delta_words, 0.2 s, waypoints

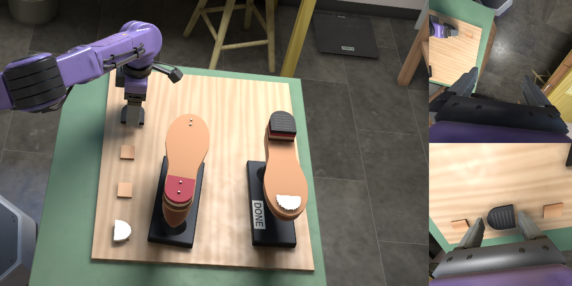R -16 1211 1181, 0 100 0, 3 0 -100, 73. L -9 896 1480, 0 100 0, -16 0 99, 94. Base. Camera 1250, 11 74 67, 99 -14 0

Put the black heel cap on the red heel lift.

R down 7 L right 0 B500500500
